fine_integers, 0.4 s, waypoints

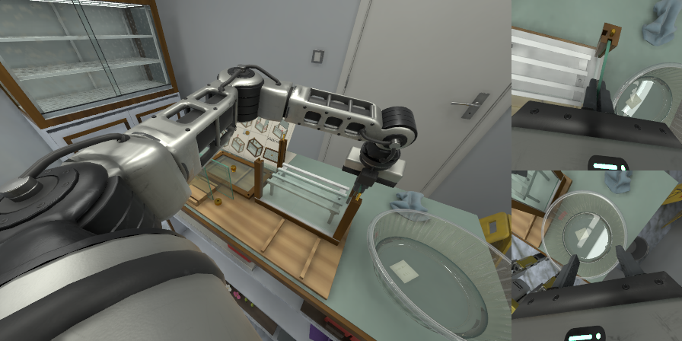R 552 -153 270, 16 26 -95, 86 -51 0, 67. L 545 126 175, 31 6 -95, 22 -98 0, 4. Base. Head 47 39. Camera 98 63 513, 53 57 -63, 74 -68 0
55242,-15260,27037,-25749,-14598,-4049,6740,54491,12595,17497,-30551,-3352,-4887,379,0,0,0,8278,6755

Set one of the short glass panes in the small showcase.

55233,-15270,27038,-25748,-14597,-4051,6740,54491,12611,17383,-30562,-3351,-4875,2379,-1,0,-1,8261,6765
